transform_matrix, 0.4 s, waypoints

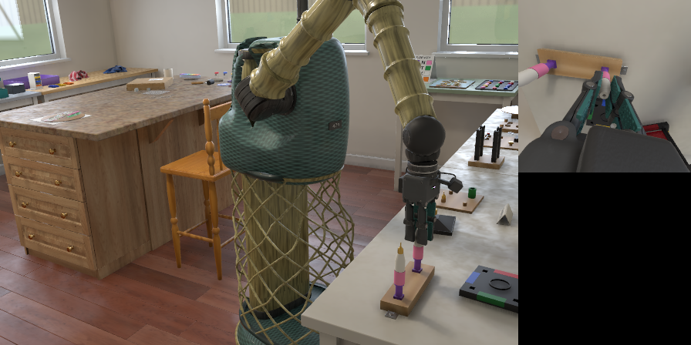R 778 -320 119, 0 0 -100, -17 99 0, 17. Base. Camera 1441 -1271 655, -76 57 -32, 62 79 -5
matrix: -0.986 -0.169 0.002 0.778 -0.169 0.986 0.003 -0.320 -0.003 0.003 -1.000 0.119; gripper: 0.017
base: 0.000 0.000 0.000

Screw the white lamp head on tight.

matrix: -0.999 -0.046 -0.007 0.776 -0.046 0.999 0.005 -0.318 0.007 0.005 -1.000 0.116; gripper: 0.000
